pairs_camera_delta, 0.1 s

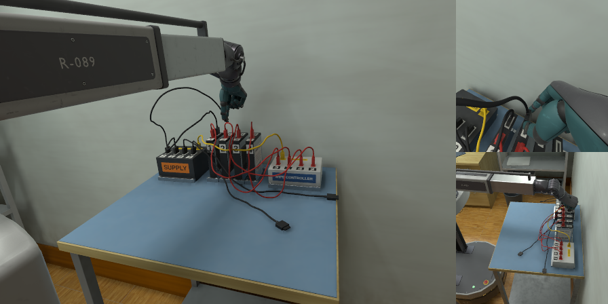R -9 -128 931, -18 90 40, 36 -31 88, 2, tips 13 32 122, 16 65 123, 7 32 69, -8 28 64, -17 31 56. Base. Camera 386, -9 -95 -31

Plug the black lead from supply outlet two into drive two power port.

position x=+6 y=+21 z=+5 rotation rx=+0.5 ry=-1.8 rz=+2.0 grip=-2 thumb thumb_x=+4 thumb_y=+21 thumb_z=-8 index index_x=+3 index_y=-22 index_z=-6 middle middle_x=+0 middle_y=+0 middle_z=+0 ring ring_x=+0 ring_y=+0 ring_z=-1 little little_x=+0 little_y=+0 little_z=+0 | base forward=+0 left=+0 turn_left=+0.0
